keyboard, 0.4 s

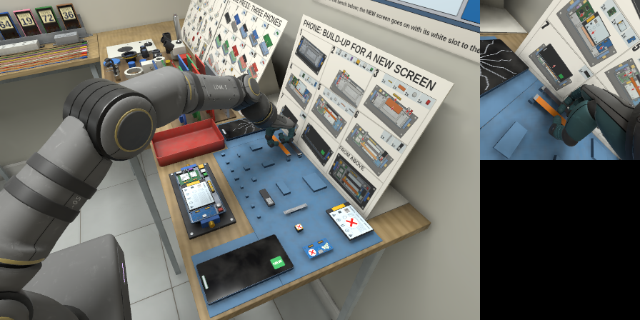R 84 491 604, 0 100 0, 94 0 34, 1, tips 14 29 90, 15 49 92, 5 36 57. Base. Camera 508, -3 66 75, 100 5 0

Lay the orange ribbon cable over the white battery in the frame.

> a47 r12 s38 x1 middle 0 1 -1
